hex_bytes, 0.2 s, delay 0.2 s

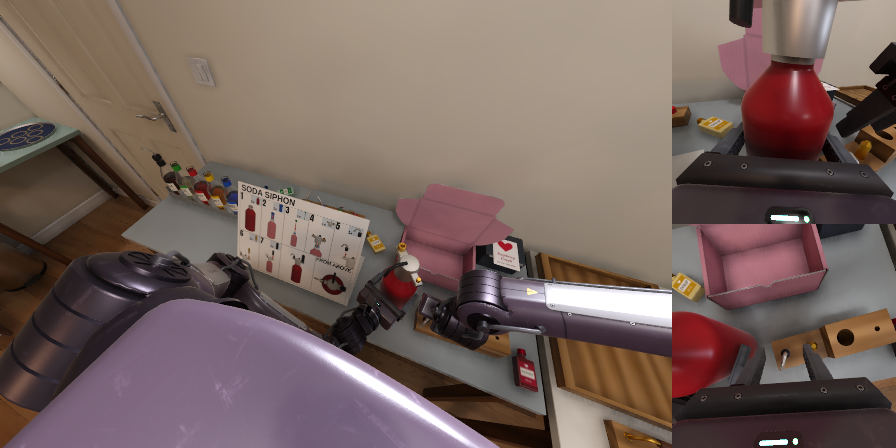R 264 603 185, 22 90 39, 87 0 -49, 53. L 180 618 259, 72 17 67, 68 0 -73, 93. Base. Camera 726, 0 79 62, 100 0 0

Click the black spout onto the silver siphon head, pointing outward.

78A7FF8E9800800800A788008008008008008003E2800800800
